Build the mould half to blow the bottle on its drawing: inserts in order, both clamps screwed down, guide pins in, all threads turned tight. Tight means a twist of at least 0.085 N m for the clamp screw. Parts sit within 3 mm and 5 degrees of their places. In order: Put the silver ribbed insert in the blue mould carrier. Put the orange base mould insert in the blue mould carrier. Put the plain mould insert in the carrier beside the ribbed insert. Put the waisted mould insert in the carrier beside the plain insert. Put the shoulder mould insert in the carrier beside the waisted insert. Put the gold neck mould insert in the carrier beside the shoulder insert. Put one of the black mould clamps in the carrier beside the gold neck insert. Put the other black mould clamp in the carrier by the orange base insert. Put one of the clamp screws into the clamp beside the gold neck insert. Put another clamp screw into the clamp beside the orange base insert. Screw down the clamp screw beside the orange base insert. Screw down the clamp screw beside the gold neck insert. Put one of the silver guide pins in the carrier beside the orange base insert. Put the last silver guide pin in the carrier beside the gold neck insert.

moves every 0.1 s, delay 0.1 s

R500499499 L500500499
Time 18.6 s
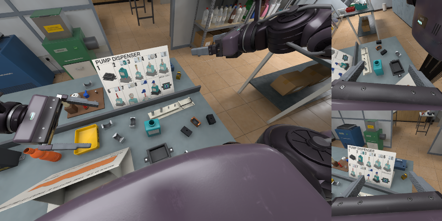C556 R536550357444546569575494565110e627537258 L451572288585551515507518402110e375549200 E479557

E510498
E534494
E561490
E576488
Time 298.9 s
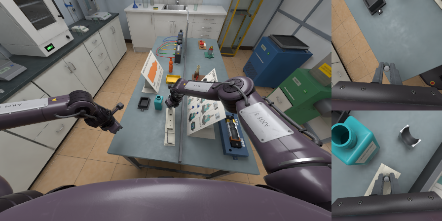C553 R511667385484595526586500550015e558561312 L435639329496594534570527434015e379544270 E500553

R501492498 L499489499
R502485498 L498480501
R503477497 L496470502500500501500
R508469493501500499500 L494459503
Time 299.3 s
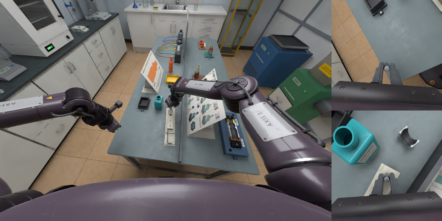C553 R512662385484595526586500550015e562557312 L434632329496594534570527434015e378542267 E500553

R514464489501499499500 L493452504
R520462484501498498500 L492449504
R526461480501498497500 L492450505e501484495
R529461478501497497500 L493457505e503482498
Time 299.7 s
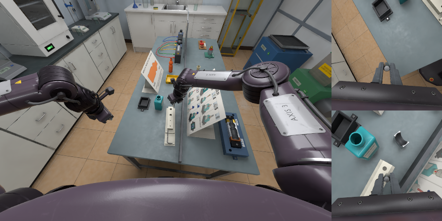C553 R519647379486595528585497552015e576544310 L430612332496594534570527434015e377537262 E500553

R530462476500497497500 L495466503e505482500
R531462476500497496500 L497479501e504486500
R531462476501497496500 L499488501e503491501
R531462476501498496500 L500494500
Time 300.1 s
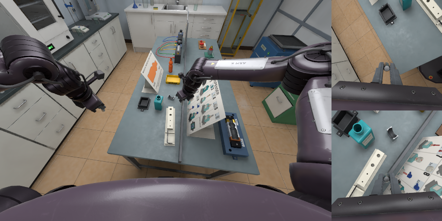C553 R532629370490595529583492556015e591531302 L427599333495594534570527434015e377531261 E500553

R531462476501498496500
R531462477500497496500e524478475
R531462477500497496500e524480473
R531462476501497496500e523484472
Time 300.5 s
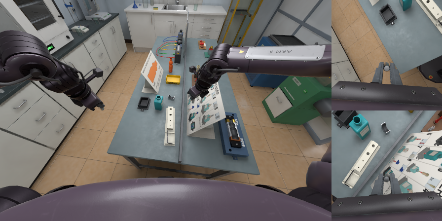C553 R545612360494595531580486559015e604521290 L427598334495594534570527434015e377531261 E500553

R531463476501497496500
R533468474500497496500
R535474473500497496500
R538485472501497495500
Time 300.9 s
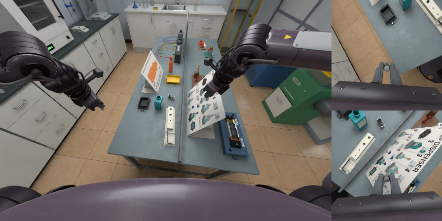C553 R559598349498595532576480562015e616519275 L427598334495594534570527434015e377531261 E500553

R538495471501497495500
R534503474500497496500
R528508478500498496500
R518508485500499497500
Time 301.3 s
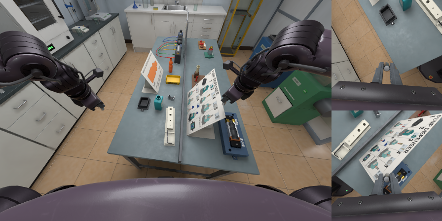C553 R574596338503594534571475565015e625527262 L427598334495594534570528434015e377531261 E500553

R508505492500499499500
R503503496
hold
hold
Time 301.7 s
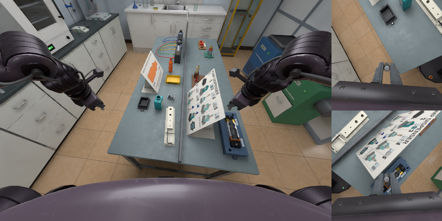C553 R578599335504594534570473566015e627529260 L427598334495594534570528434015e377531261 E500553

hold
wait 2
R499499499
Re497494502
hold
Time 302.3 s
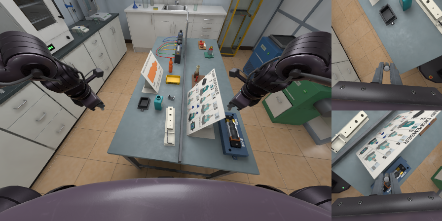C553 R577599335504594534570473566015e627528260 L427598334495594534570528434015e377531261 E500553

hold
hold
R500499499
B499496499
B498490498
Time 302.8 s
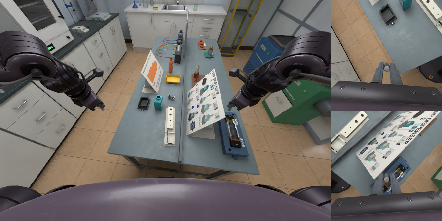C553 R578598335504594534570473566015e627528260 L427598334495594534570527434015e377531261 E500553

B496482497
L504498498500499501500 B494475496
B492469495
B491462494
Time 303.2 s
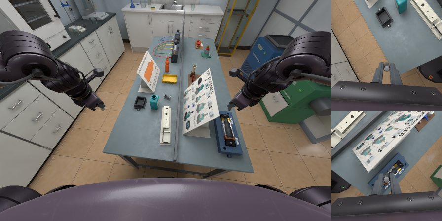C553 R578598334504594534570473566015e628528259 L428598334495594534570528435015e378530262 E500553

B490457493
B489452493
B488448492
B486444491
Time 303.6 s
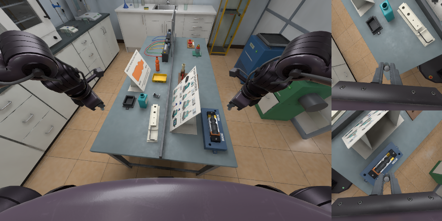C553 R578598335504594534570473566015e627528260 L427598334495594534570528435015e378531261 E500553

B485441490
B485440490
L501498498 B485438490
B485437490
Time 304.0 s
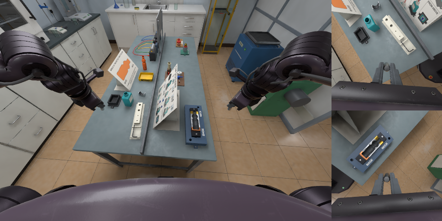C553 R577598335504594534570473566015e627528260 L427598334494594534570528435015e377531262 E500553

B486438490
B486439490
B486441491
B486444491
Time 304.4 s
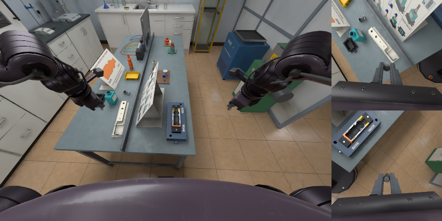C553 R577599335504594534570474566015e626528260 L427598334494594534570528435015e377531261 E500553

B487447492
B489452492
B490457493
B491462494
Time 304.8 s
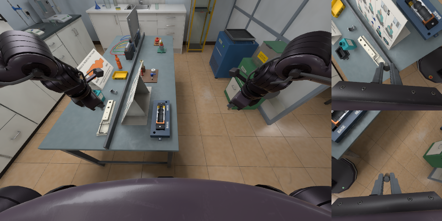C553 R577599335504594534570474566015e626528260 L427598334494594534570528435015e376531262 E500553

B492468495
B494475496
B496482497
B497489498
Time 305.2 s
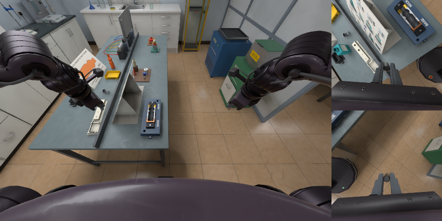C553 R577599335504594534570474566015e625528260 L427598334494594534570528435015e376531262 E500553

hold
B500498504
B501495510
B500490516
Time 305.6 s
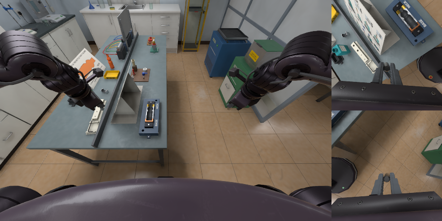C553 R578598335504594534570473566015e627528260 L427598334495594534571528435015e378531262 E500553

B500485522
B501481529
B501477536
B501474541
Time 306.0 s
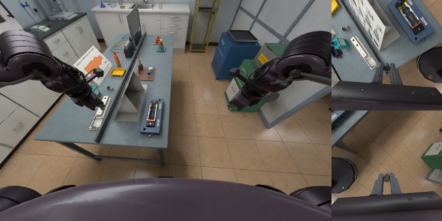C553 R578598335504594534570473566015e627528260 L427598334494594534570528435015e377531262 E500553

B501471547
B501468553
B502464557
B502461561
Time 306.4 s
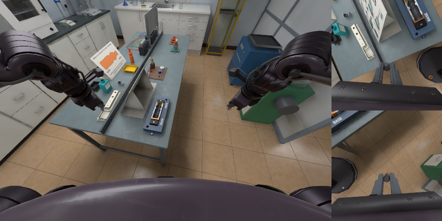C553 R578598335504594534570473566015e627528260 L427598334495594534570528435015e378531262 E500553

B502459566
B503457570
B504454573
B504452576
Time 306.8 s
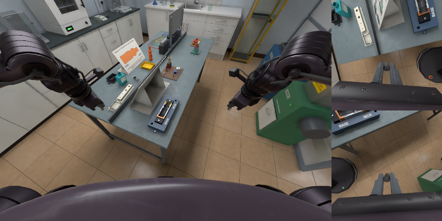C553 R577598335504594534570473566015e627528260 L427598334494594534570528435015e377531262 E500553

B503452578
B503451580
B504449581
B504449582
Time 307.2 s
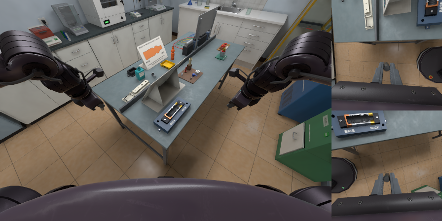C553 R578598335504594534570473566015e627528260 L427598334495594534570528435015e377531262 E500553

B504449582
B504449581
B504450580
B504451579
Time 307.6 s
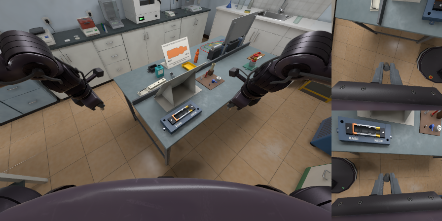C553 R577599335504594534570473566015e626528260 L427598334494594534570528435015e377531262 E500553

B503452577
B503454574
B503456571
B503457568
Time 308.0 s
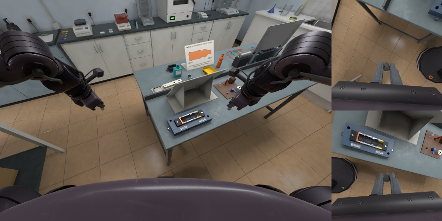C553 R577599335504594534570473566015e626528260 L427598334494594534570528435015e377531262 E500553

B502460564
B502463560
B502466555
B501469550
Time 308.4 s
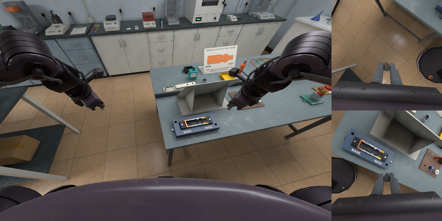C553 R577599335504594534570474566015e626528260 L427598334494594534570528435015e377531262 E500553

B501472545
B501476539
B501480532
B500484525
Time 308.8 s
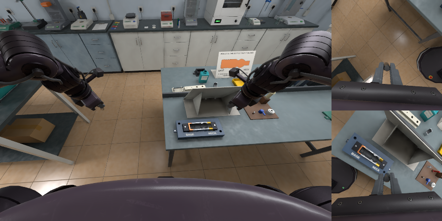C553 R577599335504594534570474566015e626528260 L427598334494594534570528435015e377531262 E500553

B500488519
B500492513
B500496507
B500496502
